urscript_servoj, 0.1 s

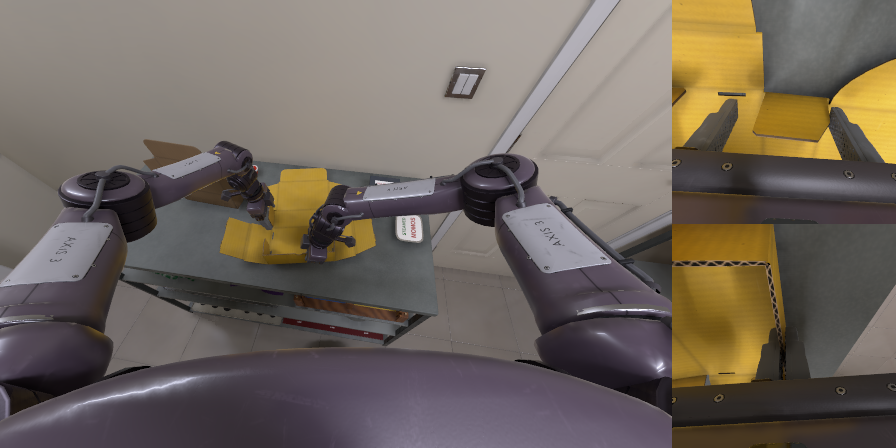R joints 81 9 -115 81 -43 -1 69, 460 83 52, 4 35 -94, -100 -3 -5, 3. L joints 78 25 -108 46 -59 13 27, 626 234 51, 6 -14 -99, 100 2 6, 87. Torso joints 858. Base. Head -1 55. Camera 130 0 708, 57 -1 -82, -1 -100 0
servoj([1.4076, 0.1625, -2.0038, 1.4206, -0.7426, -0.0239, 1.2121]) # right
rq_move(249) # right
servoj([1.3656, 0.4298, -1.8774, 0.7986, -1.0352, 0.2258, 0.4646]) # left
rq_move(53) # left
set_torso([0.858])
set_base([0.000, 0.000, 0.0000])
set_head([-0.0146, 0.9584])

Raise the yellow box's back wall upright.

servoj([1.3985, 0.1576, -2.0074, 1.4083, -0.7364, -0.0346, 1.2173]) # right
rq_move(255) # right
servoj([1.3978, 0.3822, -1.9051, 0.7296, -1.1436, 0.3146, 0.4258]) # left
rq_move(55) # left
set_base([0.000, 0.000, 0.0001])
set_head([-0.0129, 0.9587])
